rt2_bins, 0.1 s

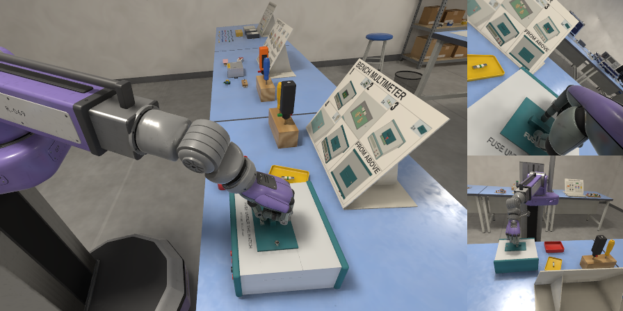R 605 -289 110, 0 1 -100, 98 -19 0, 3, tips 15 32 122, 16 65 122, 6 37 87, -8 31 78, -19 32 71. Camera 485 -587 517, 13 78 -61, 97 -22 -7

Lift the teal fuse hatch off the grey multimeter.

0 128 128 127 128 128 128 255 128 130 128 128 128 128 128 128 128 128 128 128 128 128 128
